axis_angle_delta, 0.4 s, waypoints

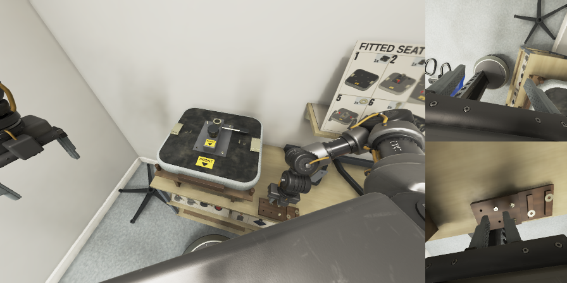R 253 -352 75, 0 0 -100, -51 -86 0, 26. L 378 314 453, -11 13 -99, 81 -56 -16, 110. Base. Head -15 50. Camera 125 -20 752, 62 -17 -77, -26 -97 0

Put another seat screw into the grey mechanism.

right position: 0.3 -0.1 -4.0; rotation: -0.23 -0.97 0.00 0.5
left position: 0.0 0.0 0.0
base: 0.0 0.0 0.0
